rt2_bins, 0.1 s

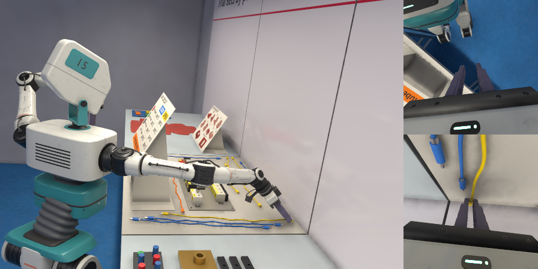R 441 -857 30, 29 -63 -72, 91 41 0, 12. L 320 141 262, -5 0 -100, 7 100 0, 32. Base. Camera -1083 -949 752, 91 33 -25, 36 -93 11

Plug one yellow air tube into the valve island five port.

0 126 137 142 136 132 121 255 128 128 128 128 128 128 192 128 128 128
